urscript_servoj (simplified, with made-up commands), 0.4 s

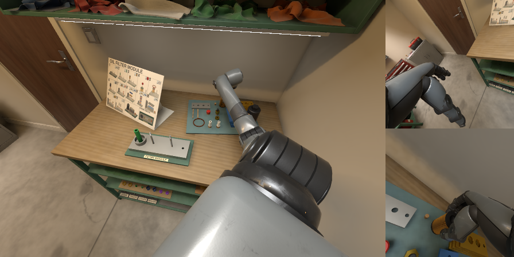R joints 10 43 28 69 15 -67 28, 459 -750 77, 1 0 -100, 53 -85 0, 39, tips 17 15 124, 26 70 125, 6 72 125, -13 40 67. L joints 20 47 -7 128 39 -97 36, 542 272 254, 0 0 -100, -100 0 0, 96, tips 17 13 122, 29 -106 123, 6 -107 125, -18 -107 121. Torso joints 730. Base. Head -48 48. Camera 103 -59 623, 45 -50 -74, -74 -67 0
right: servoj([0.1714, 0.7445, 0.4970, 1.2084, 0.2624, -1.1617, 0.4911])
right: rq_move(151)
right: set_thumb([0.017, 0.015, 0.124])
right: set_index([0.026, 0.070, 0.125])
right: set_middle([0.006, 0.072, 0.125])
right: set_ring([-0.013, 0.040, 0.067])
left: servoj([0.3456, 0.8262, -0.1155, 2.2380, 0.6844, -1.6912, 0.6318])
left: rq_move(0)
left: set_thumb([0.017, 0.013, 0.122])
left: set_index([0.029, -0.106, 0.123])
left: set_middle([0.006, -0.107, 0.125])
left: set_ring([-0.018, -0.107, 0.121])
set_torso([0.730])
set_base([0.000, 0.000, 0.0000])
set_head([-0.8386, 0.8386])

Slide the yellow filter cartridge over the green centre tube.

right: servoj([0.1275, 0.6626, 0.4577, 1.4865, 0.1857, -1.3469, 0.6076])
right: rq_move(200)
right: set_thumb([0.019, 0.040, 0.119])
right: set_index([0.025, 0.059, 0.122])
right: set_middle([0.006, 0.061, 0.121])
right: set_ring([-0.013, 0.040, 0.062])
left: servoj([0.3433, 0.8259, -0.1164, 2.2381, 0.6826, -1.6888, 0.6316])
set_torso([0.731])
